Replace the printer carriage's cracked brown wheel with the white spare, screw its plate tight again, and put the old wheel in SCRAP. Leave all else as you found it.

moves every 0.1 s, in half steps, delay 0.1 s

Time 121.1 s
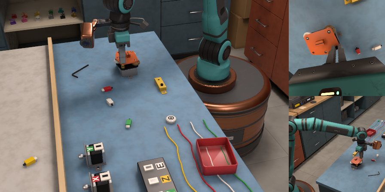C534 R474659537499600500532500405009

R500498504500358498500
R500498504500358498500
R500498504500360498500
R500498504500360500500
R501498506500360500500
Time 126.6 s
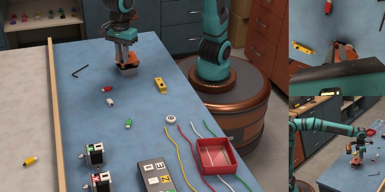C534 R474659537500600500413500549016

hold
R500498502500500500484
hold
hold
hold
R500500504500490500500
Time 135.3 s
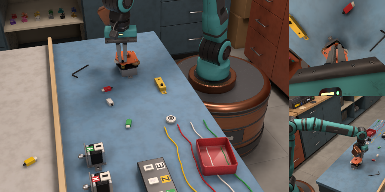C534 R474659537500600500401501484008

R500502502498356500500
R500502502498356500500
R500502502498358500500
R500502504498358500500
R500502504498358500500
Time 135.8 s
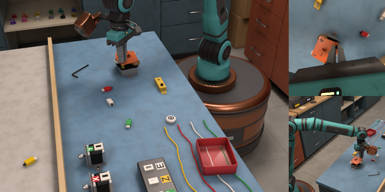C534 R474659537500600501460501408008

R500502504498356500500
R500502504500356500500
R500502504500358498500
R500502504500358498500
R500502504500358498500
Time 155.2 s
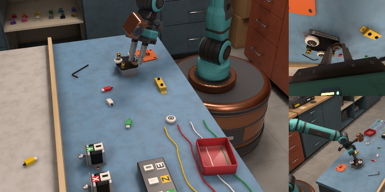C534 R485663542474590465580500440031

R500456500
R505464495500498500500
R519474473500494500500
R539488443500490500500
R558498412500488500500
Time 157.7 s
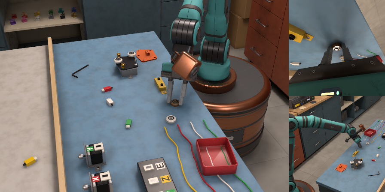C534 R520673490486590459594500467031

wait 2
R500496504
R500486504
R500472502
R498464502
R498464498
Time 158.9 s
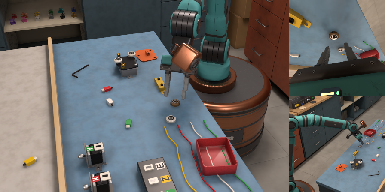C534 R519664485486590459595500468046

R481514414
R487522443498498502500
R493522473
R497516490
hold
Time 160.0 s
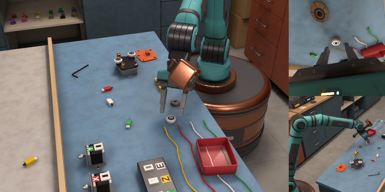C534 R516668468486590458595500469049

R498530500
R498522502
hold
hold
hold
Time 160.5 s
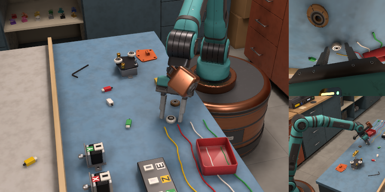C534 R516673468486590458595500469049

R500498502500500498460
R500498502500500498460
R500498502500500500460
R500498502500500500490
R500496502500500500490
R498484502500500500490
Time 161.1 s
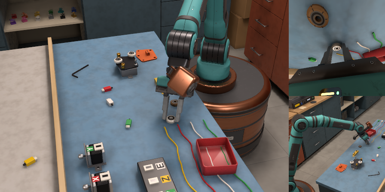C534 R516674468486590458595500469031

R498472502
R498462502498502500500
R500456504500504500500
R497440510500506500500
R493424521500508500500
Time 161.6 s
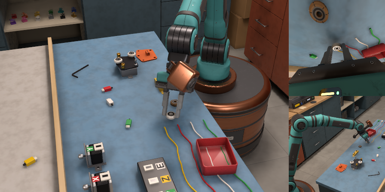C534 R516669468486590458595500468031

R480422551500512500500
R468436581500514500500
R457460608500516500500
R453480625500514500500
R450492631500514500500
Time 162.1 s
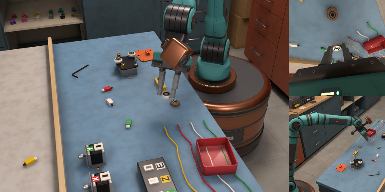C534 R511656478483590459592500461031

R448498633502514500500
R448498633502514500500
R448500635502514500500
R448500635500514500500
R448500635500514502500
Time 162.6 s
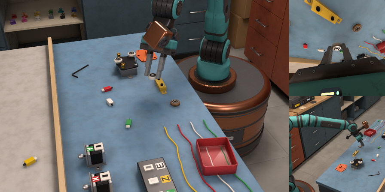C534 R501655505479590461588499452031

R448500633500514502500
R448500633500514502500
R451500627500514500500
R456502614500514500500
R468508583
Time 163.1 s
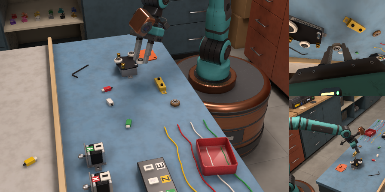C534 R490655531475589463583500444031

R480516551502508500500
R491516523
hold
hold
hold
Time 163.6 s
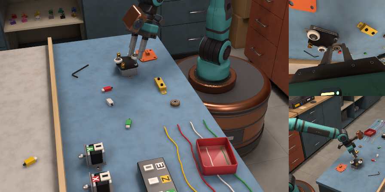C534 R485657542473590465579500439031

hold
R500500504
R500504504
R500514504
R500524504
R500530504
R500532504
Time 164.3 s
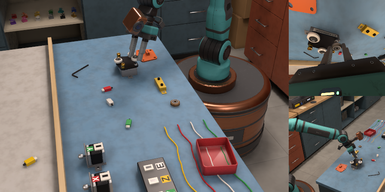C534 R485660542473590465579500439031

R500524504
hold
hold
hold
R500500504500500500512
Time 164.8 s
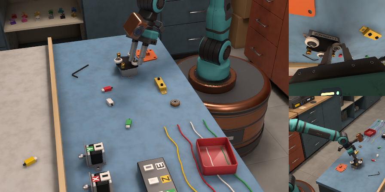C534 R485664542473590465579500439031

hold
R500500504
hold
R499492504
R498478502
R500466504500502500500
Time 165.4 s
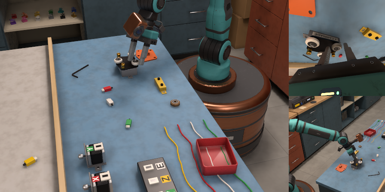C534 R485663542473590465579500439043

R501462506500506500500
R507466525502516498500
R515474555501528496500
R527482589501538496500
R537488616502546498500
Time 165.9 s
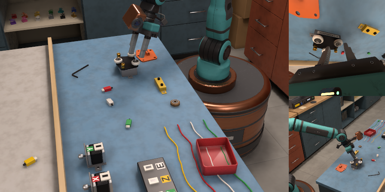C534 R487657547471590469573499431043

R541496632502550498500
R542504638502552500500
R536522623502552500500
R528542597502550500500
R518556564502544502500
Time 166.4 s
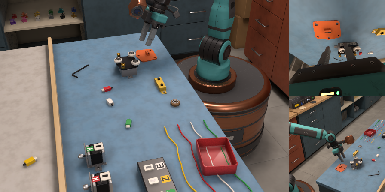C534 R494657572463591480545499411043

R510556535502532502500
R504540516500520502500
R501522506
hold
hold
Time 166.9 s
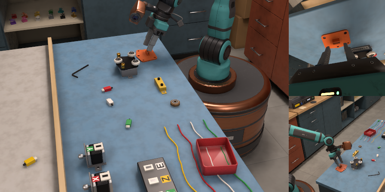C534 R496666578459591488528500404043

hold
R500512502
R500524502
R500534502
R500534502
R500522502500502500500
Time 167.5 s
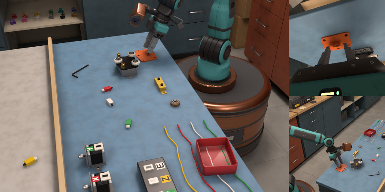C534 R496669578459591488527500404043

R500512502
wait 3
R499500504500500500460
R499500504500500500460
R498500502500500500460
hold
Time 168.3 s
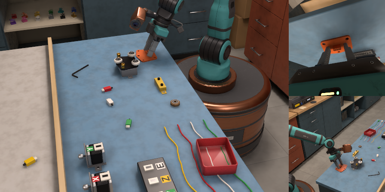C534 R496672578459591489526500404043

hold
hold
R500500504500500500469
hold
R500496504
R498486502
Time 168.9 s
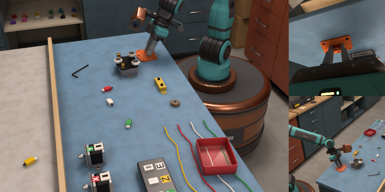C534 R496672578459591489526500404023

R498472502
R498462502
R500454502
R498434498
R491416489
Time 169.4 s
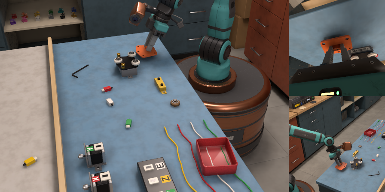C534 R496666578459591489526500404023

R473418463
R453436431
R433464404
R426484390500498500500
R426496392
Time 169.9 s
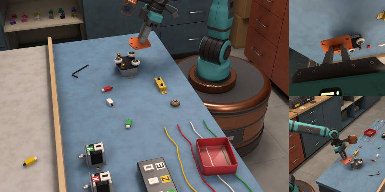C534 R489653566459591489526500404023

R433504404
R453514431
R473522461
R488518485
hold
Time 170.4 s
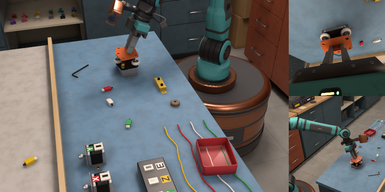C534 R478655550459591489527500404023

hold
hold
hold
R500502502
R500504502498502500500
R498508502
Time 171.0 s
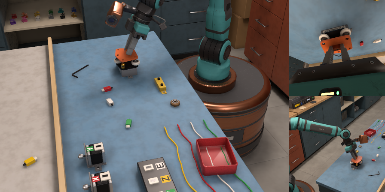C534 R478656549459591489527500404023

R498510502
R498512502
R500514504
R500510504
hold
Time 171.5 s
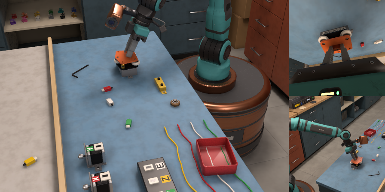C534 R478659549459590488526499404023

hold
R500502502500500498515
hold
hold
hold
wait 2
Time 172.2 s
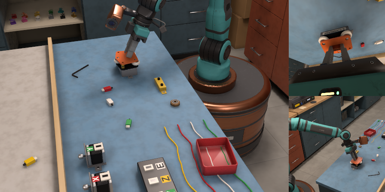C534 R478659549459590489527500404023

hold
hold
R500498502
R500488504
R500476502
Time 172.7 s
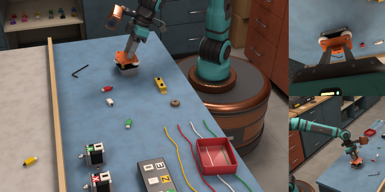C534 R478659549459591488526500404038

R500466502502496498500
R505466493505488495500
R527472470511478491500
R552480445517466488500
R574488418520458483500
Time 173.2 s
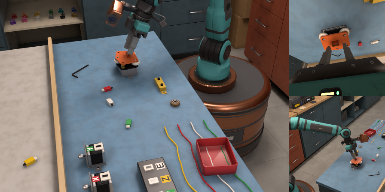C534 R479654548462592489532502405038

R587494402522452479482
R593496394521448477500
R597500391521446475500
R598512395519442473500
R590530402517440472500
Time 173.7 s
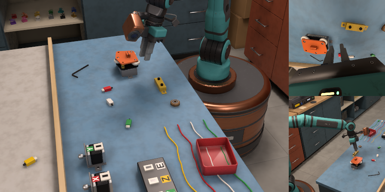C534 R496652529477597494561509422020

R567558427515442472500
R544578452511448472500
R521576477507460479500
R509564493504472483500
R504546500501484492500
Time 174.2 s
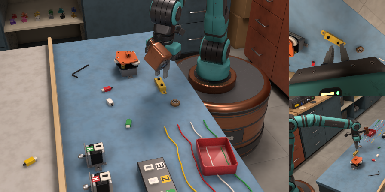C534 R510663515496600500587503451020

R500534502
R500522502
hold
R500504504500500498500
hold
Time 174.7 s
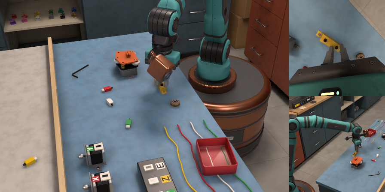C534 R510671514500600500591500458020

hold
hold
R498498502500500500480
hold
hold
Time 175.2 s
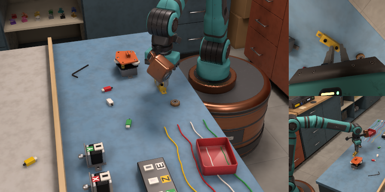C534 R510671514500600500591500458009

hold
R500492502
R500478502
R500466502500494500500
R500460502500484500500
R497450504498462500500
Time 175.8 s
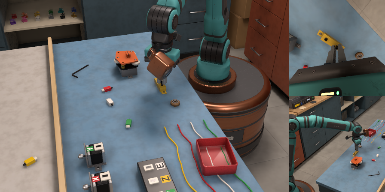C534 R510667514500600500591500459009

R495434509500436500500
R482424520500410500500
R468426536500390500500
R449442557500380500500
R433466575500376500500
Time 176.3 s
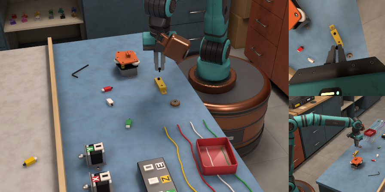C534 R507654517500600500599500513009

R422484586500378500500
R415494593500378500500
R413498596502380500500
R413500596502380500500
R413500596502380502500
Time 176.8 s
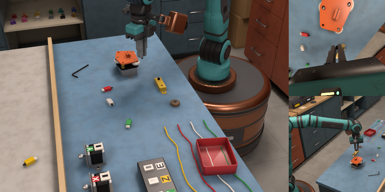C534 R491651534500600499554500584009

R413500598500380502500
R413500596500382502500
R418504589502386502500
R429510577502396502500
R450516555502418502500
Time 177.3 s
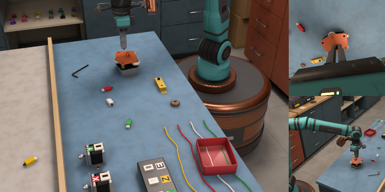C534 R473652553501600499474501597009

R472522532502444502500
R488524514500470502500
R497522504500486500500
hold
hold
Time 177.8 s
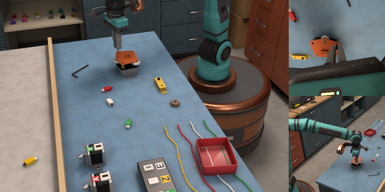C534 R468656558500600500445500583009

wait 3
R500502502
R500504502
R500508502
R500512502
R498514502
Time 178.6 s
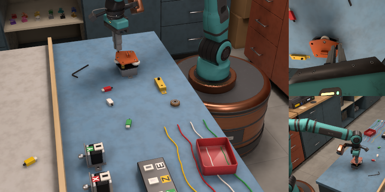C534 R468657558500600500445500583009

R498514502
R499510504
R500506504
hold
hold
R500502504500544500500
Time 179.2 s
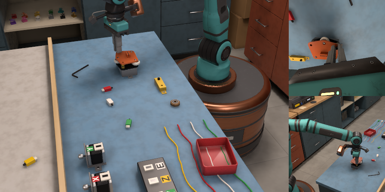C534 R468659557500600500445501583009

R500502504500590500500
R500502504500626500500
R500502504500638500500
R500502504500640498500
R500502504500642498500
